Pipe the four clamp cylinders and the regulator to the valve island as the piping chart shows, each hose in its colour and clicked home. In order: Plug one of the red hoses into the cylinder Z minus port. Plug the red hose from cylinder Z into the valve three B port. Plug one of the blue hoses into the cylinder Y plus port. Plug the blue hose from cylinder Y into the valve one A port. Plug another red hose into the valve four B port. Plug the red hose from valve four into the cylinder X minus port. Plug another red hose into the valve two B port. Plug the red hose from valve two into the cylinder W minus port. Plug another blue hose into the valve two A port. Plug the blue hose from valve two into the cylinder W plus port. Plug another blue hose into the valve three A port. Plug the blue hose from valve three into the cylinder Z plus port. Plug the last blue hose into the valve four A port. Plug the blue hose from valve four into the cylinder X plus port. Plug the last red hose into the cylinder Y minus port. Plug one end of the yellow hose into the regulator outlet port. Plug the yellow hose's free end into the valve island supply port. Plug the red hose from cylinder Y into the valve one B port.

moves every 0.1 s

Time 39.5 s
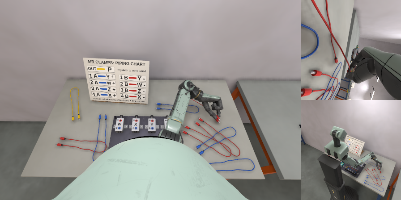C556 R604680344539550423590498544000t519545649i521571650m508554576r486552568e523647293 E500556

B477500500
B465500500
B456500500
B450500500
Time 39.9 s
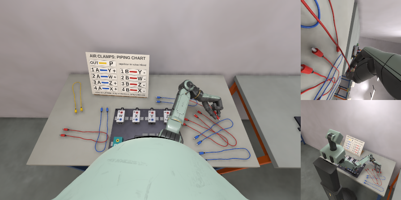C556 R604680345539550423590498544000t519545649i521571650m508554576r486552568e523647297 E500556

B447500500
B447500500
B450500500
B455500500
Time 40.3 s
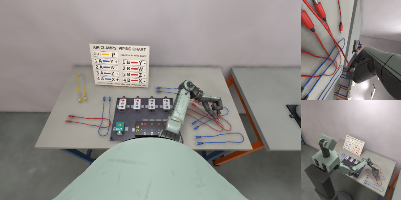C556 R604680345539550423590498544000t519545649i521571650m508554576r486552568e523647297 E500556

B464500500
B474500500
B486500500
hold
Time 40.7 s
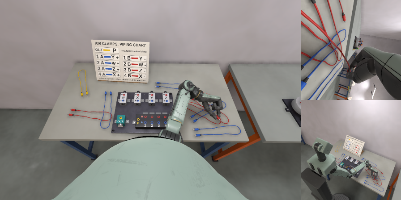C556 R604680345539551423590497544000t519544649i521571650m508554576r486552568e523647295 E500556

hold
hold
hold
hold
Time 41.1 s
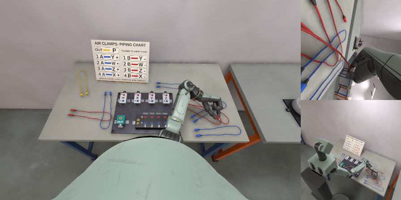C556 R604680345539550423590498544000t519544649i521571650m508554576r486552568e523647294 E500556

hold
hold
R500500501
hold
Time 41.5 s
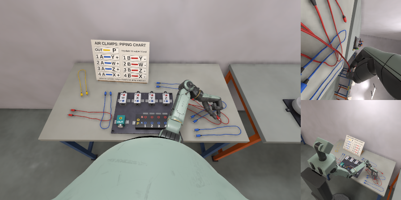C556 R604680345539550423590498544000t519544649i521571650m508554576r486552568e523647294 E500556

hold
R499498499502500501500
R499496500504501502500
R498493499506502503500
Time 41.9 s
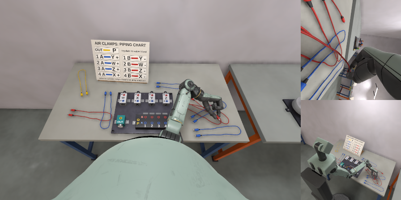C556 R603679345537554425590498543000t519544649i521571650m508554576r486552568e523647293 E500556

R497490498509503505500
R496487497513504506500t503518494i503483495
R495485497515505507500t503521493i503480493
R494484497516505508500t503523491i504477491
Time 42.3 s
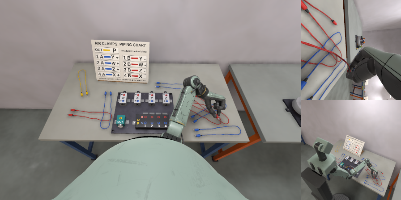C556 R601674344527572436593498537000t519545649i521572651m508554576r486552568e524649291 E500556

R495483497517505507500t504526490i505474490
R495483496518505507500t504528488i505472488
R494483495518506507500t504531486i505469486
R494484495518506506500
